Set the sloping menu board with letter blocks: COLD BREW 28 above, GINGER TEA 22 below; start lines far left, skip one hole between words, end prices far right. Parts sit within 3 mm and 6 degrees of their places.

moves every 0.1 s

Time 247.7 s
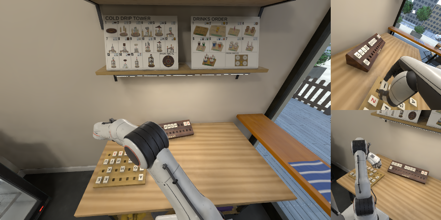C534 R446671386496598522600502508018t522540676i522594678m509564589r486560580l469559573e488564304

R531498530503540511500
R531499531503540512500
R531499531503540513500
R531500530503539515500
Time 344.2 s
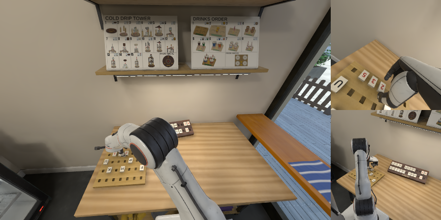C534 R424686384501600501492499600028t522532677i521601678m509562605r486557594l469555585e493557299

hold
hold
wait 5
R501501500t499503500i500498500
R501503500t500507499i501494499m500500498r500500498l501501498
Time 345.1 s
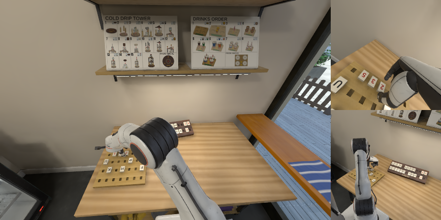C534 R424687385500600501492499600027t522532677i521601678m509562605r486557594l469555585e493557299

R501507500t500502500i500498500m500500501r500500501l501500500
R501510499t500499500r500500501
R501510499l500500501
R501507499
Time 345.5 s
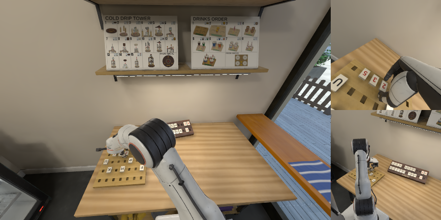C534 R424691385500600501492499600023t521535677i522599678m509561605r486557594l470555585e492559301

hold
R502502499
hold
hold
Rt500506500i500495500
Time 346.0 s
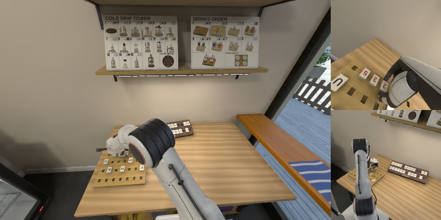C534 R424691385500600501492499600024t521535677i522599678m509561605r486557594l470555585e491559301

Rt500511500i500489500
Rt500504499i500497499m500500499r500500499
Rt501508498i501495498m500500497r500500497l500501497
Rt501512497i502490497m500499495r500500496l501500496
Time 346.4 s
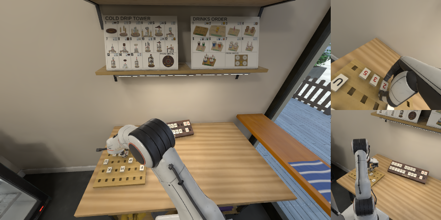C534 R424691385500600500492500600019t521538677i522594678m509562604r486557593l470556584e492559301

Rt501513497i501489498m500500495r500500496l501501496
R501500500m500500495r500500496l501501496
R501499500t501513497m500500495r500500496
R501495499m500500496r500501496l501501497
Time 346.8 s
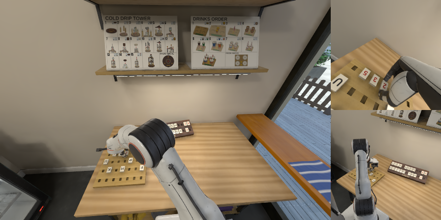C534 R424691385500600501492499600017t521539676i522594678m509561597r486557587l470557578e492559301

R502490499m500500496r500501496l500501497
R505482500501502500500t501511498m500500496r500501496l500501497
R510473503501506500500m500500496r499501496l500501497
R522470507502514501500
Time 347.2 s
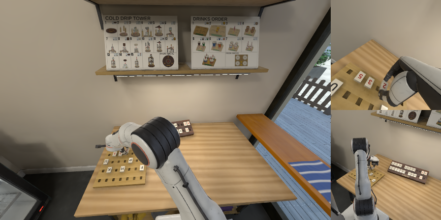C534 R427683386500600502499498600017t521539676i521594678m510561592r486558582l470559574e494556299

R539473512503524501500m500502498r499502498l500501498
R552478515504531502500
R558482518504535502500
R561485520504538503500i502489497m500501499r500502498l500500499
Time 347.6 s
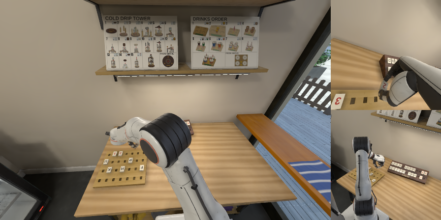C534 R449673394498600509545493589018t521539676i521594678m510563590r485560580l469559573e500551297

R562488520504538503500
R562490520504538504500
R562492520504538505500
R563493520504538505500
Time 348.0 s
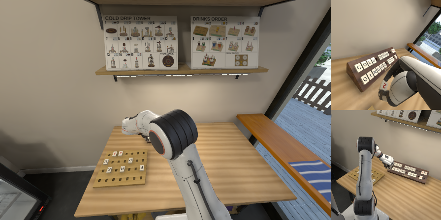C534 R472670402496599516583494556018t521539677i522593678m510564589r486561579l469559572e505552302

R562494520503538506500
R563495521503539507500
R563495521503538508500
R563496521503537509500
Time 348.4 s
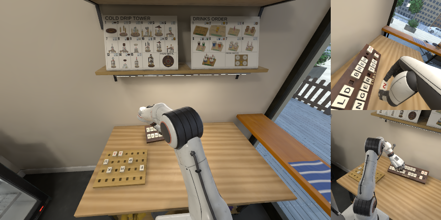C534 R502667413495597524600506494018t521539677i522593678m510564589r486561579l469559572e511555311

R562497521503536510500
R561499520503536510500
R562499521503536511500
R561500521503535512500
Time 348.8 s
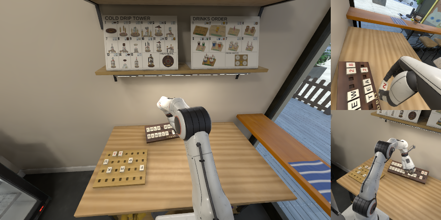C534 R528667423494595531579523444018t521539677i522593678m510564589r486561579l469559572e522561322

R562501522503535513500
R559504522502533514500
R556507522503531514500
R546511520503526512500
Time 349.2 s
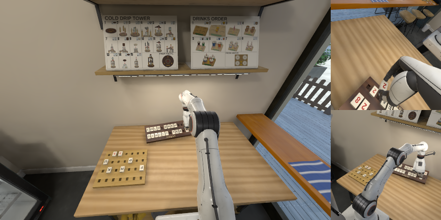C534 R550669432493593537541536416018t521539677i522593678m510564589r486561579l469559572e537572333

R532516518502518509500
R516517514502509505500
R505514508502503501500
R499508504
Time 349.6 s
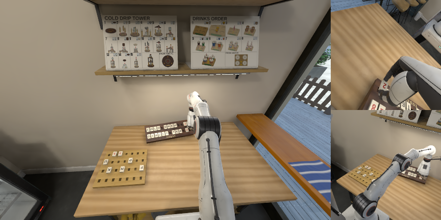C534 R559676439492592539521540411018t521539677i522593678m510564589r486561579l469559572e544584340

R498503501
hold
hold
hold
hold
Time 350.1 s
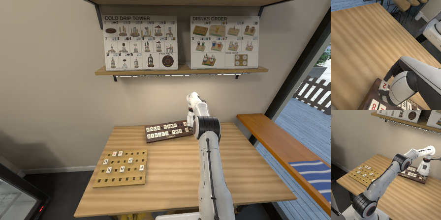C534 R559677439492591540522541411018t521539677i522593678m510564589r486561579l469559572e544584340

hold
R499499499
hold
hold
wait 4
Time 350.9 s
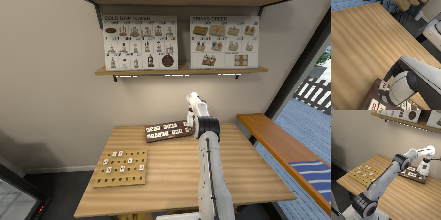C534 R559677439492591540522541411018t521539677i522593678m510564589r486561579l469559572e544584340

R500503500499500501500
R500507502
R499511504
R498512504
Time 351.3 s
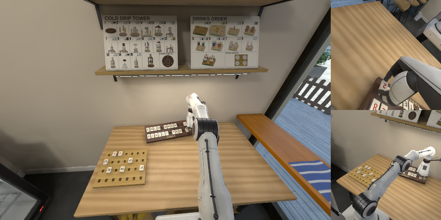C534 R558680440491592539522540411018t521539677i522593678m510564589r486561579l469559572e544588342

R499510504
R500508503
R500505503
R499504501
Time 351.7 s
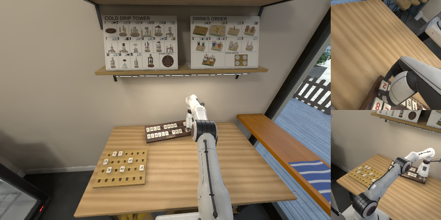C534 R558684442491592539522540411018t521539677i522593678m510564589r486561579l469559572e544592344

hold
hold
hold
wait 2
R501499499
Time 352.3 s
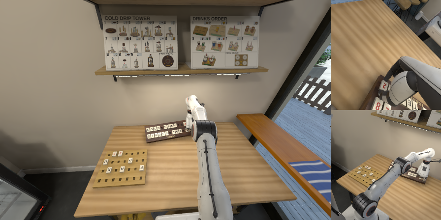C534 R558685442491592539522540411018t522539677i522593678m510564589r486561579l469559572e544593344

hold
hold
hold
Rt501506499i501495499
Rt499500500i500499500
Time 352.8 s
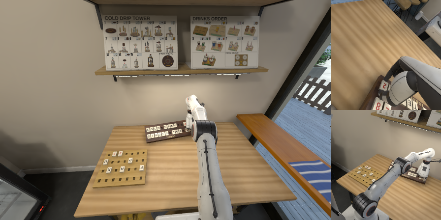C534 R558685442491592539522540411018t521539677i522593678m510564589r486561579l469559572e544593344

Rt500499500i500501500
Rt500499500i500502500
Rt500498500i500502500
Rt500497500i500503500
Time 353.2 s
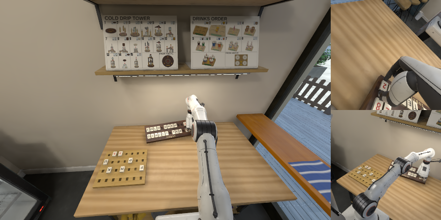C534 R558685442491592539522540411021t521537677i522596678m510564589r486561579l469559572e544593344

Rt500496500i500503500
Rm500499506r500498505l501498505
hold
Rt501497500r500498503l501498503
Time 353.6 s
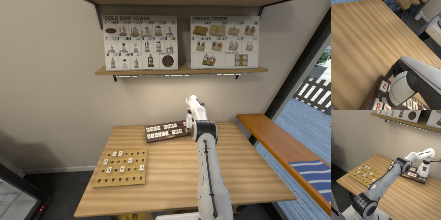C534 R558685442491592539522540411025t521534677i522599678m510563594r486559583l469557576e544593344

R500496498r500500501l500500501
R501492496
R502484493t500497500
R502474490
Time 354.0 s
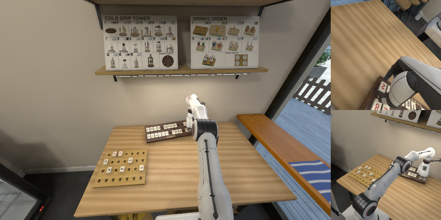C534 R558682442491591539522540411027t522532677i522599678m510563595r486559584l469557577e544589342

R502463486t499500500m500499504r500499503l501500502
R503454479t500501500i500501500m499499507l501498504
R504450472m499499507r500501504l501499505
R504451467t500501500i499501500m500500503r500500503l501498504
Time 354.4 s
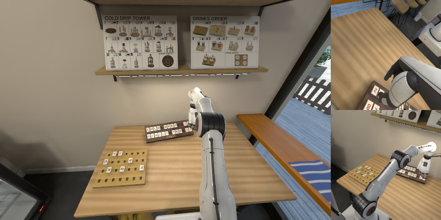C534 R560663433491591540522541412027t521532677i522600678m509562602r486559588l469556581e544572333

R504462466m500500503r500500503l501500503
R505474467m500500503r500500503l501500502
R504488475r500500502l500500502
R502500486r500499502
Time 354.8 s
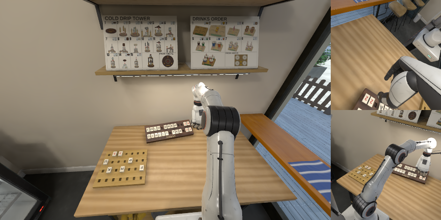C534 R562650421491591541522542412027t521533677i521601678m509561605r486559592l470555584e544559321

R500506494
Rr500499501
R500500498r500499501
hold
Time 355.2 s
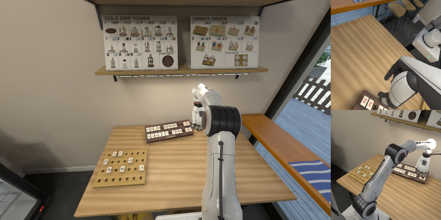C534 R562652419491591539522541411027t521533677i521601678m509561605r486558593l469555585e544558321

hold
hold
hold
hold
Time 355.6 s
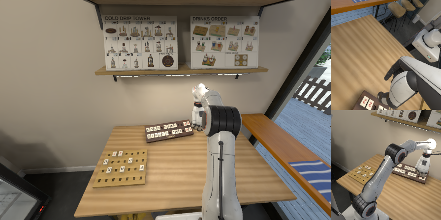C534 R562652419491592539522540411027t521533677i521601678m509561605r486557594l469555585e544558321

hold
hold
hold
hold
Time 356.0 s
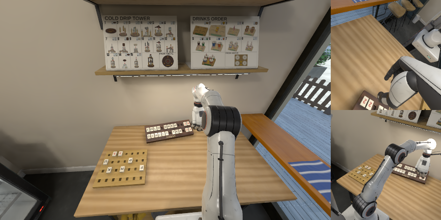C534 R562652419491592539522540411027t521533677i521601678m509561605r486557594l469555585e544558321

done
